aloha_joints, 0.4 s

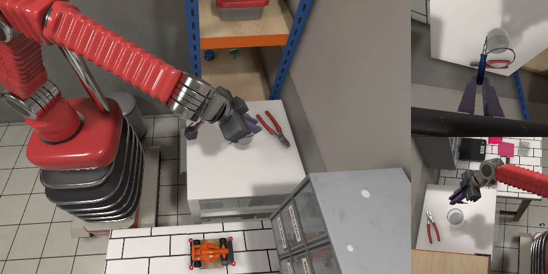R joints -64 27 83 42 47 -64, 219 713 349, -25 62 -75, -96 -28 8, 14. Camera 588 561 874, -54 2 -84, 6 100 -2
[-1.116, 0.471, 1.455, 0.734, 0.827, -1.113, 0.11]

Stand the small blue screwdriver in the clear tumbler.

[-1.091, 0.402, 1.622, 1.219, 0.809, -1.602, 0.00]
